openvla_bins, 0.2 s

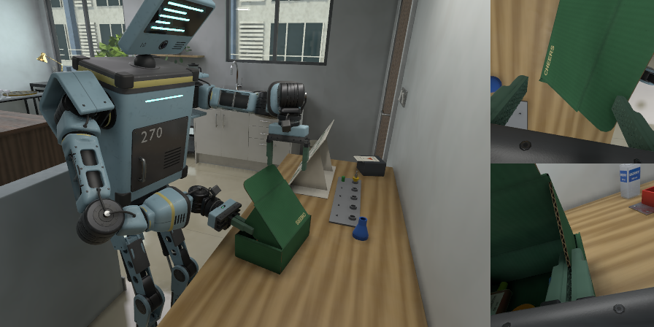R 16 195 912, 82 38 -42, -54 31 -78, 2. L 128 0 950, -1 96 29, -89 -14 42, 100. Base. Camera 614, 2 -94 -35

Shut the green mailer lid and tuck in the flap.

128 128 128 128 128 128 0 127 139 127 136 139 132 233 128 128 128
